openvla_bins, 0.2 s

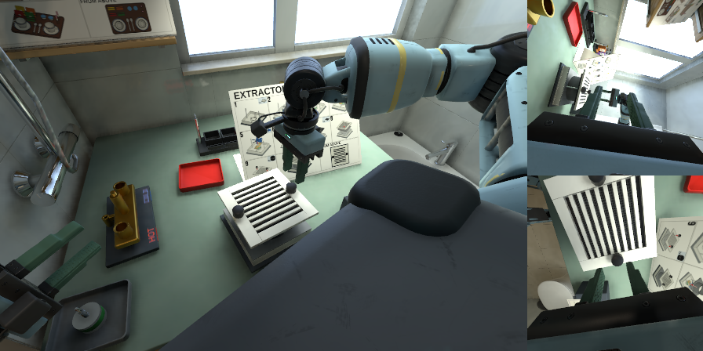R 70 -9 559, 0 73 69, -51 -59 63, 40. L -280 100 368, 47 -61 64, -1 -72 -69, 45. Base. Head -39 43. Camera 556, 0 -73 -69

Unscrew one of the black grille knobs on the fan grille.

130 129 131 128 137 136 92 128 128 128 128 128 128 104 128 128 128 128 128
